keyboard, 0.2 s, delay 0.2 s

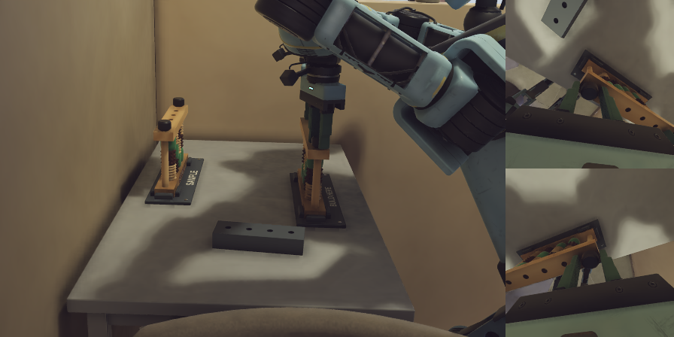R 147 328 1443, 0 100 0, 14 0 99, 37. L 144 328 1199, 0 100 0, -34 0 94, 37. Base. Camera 504, 1 31 95, 100 -3 0

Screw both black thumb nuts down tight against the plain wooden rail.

R> x20 L> x20
